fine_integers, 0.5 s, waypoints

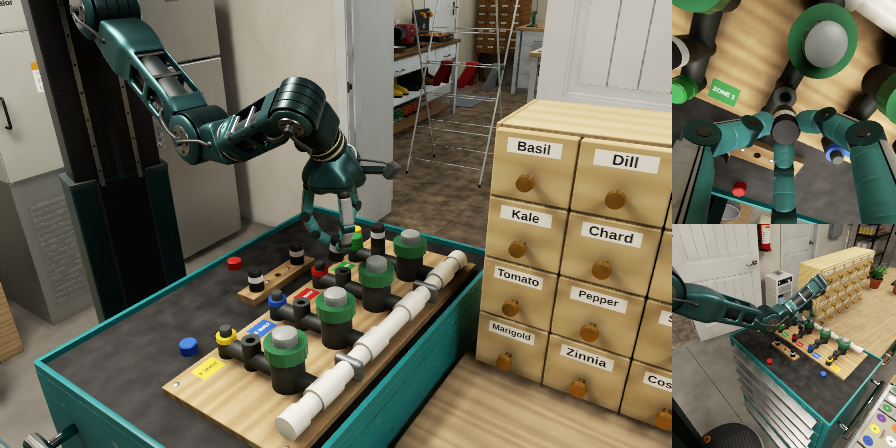R 589 146 104, 0 0 -100, 25 -97 0, 19, tips 0 -18 152, 18 10 152, -12 7 151. Base. Camera 1226 -330 504, -73 54 -42, 61 79 -4
58874,14562,10441,31169,3891,18,1864,0,-1822,15192,1763,1018,15203,-1237,714,15104,0,0,0

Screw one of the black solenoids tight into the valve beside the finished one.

59282,14936,10112,31843,3986,2575,328,0,196,14084,-739,-683,13404,800,-507,13756,-4,0,-1
